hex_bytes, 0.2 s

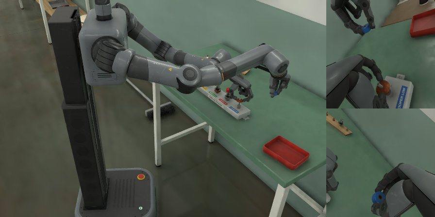R 481 787 1217, 0 100 1, 64 -1 77, 19, tips 16 26 124, 25 62 125, 6 60 124, -14 43 56. L 354 876 1287, -1 100 -9, -98 0 18, 14, tips 17 -24 108, 26 -66 110, 6 -44 66, -13 -41 59. Base. Camera 946, -1 58 81, 100 1 0

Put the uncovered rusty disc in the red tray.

800800800800800800F5380080080080080080080080080080080080080C7F56C3800800800FFF800800800800800800800800800800800800800800800
